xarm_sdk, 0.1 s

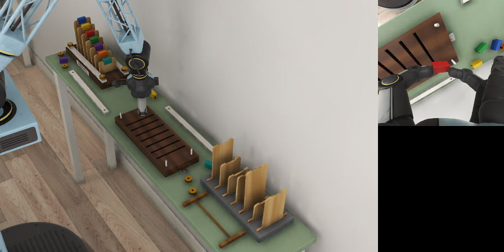R 601 28 88, 12 23 -97, 43 87 26, 30, tips 0 -28 158, 30 117 164, 0 26 160, -30 117 164. Base. Camera -60 -1420 1284, 40 66 -63, 86 -51 0
arm.set_servo_cartesian([600.6, 28.2, 87.9, 165.1, 0.4, 153.4])
arm.set_gripper_position(168)
arm.move_thumb(0.0, -27.8, 157.9)
arm.move_index(30.3, 116.9, 163.8)
arm.move_middle(0.0, 25.7, 160.1)
arm.move_ring(-30.3, 116.9, 163.8)
base.move(0.0, 0.0, 0.0)

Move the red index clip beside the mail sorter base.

arm.set_servo_cartesian([565.7, 67.6, 97.2, 165.1, -0.2, 144.1])
arm.set_gripper_position(86)
arm.move_thumb(0.0, -19.0, 153.8)
arm.move_index(30.3, 116.7, 164.4)
arm.move_middle(0.0, 10.6, 153.5)
arm.move_ring(-30.3, 116.7, 164.4)
base.move(-0.1, 0.0, 0.0)
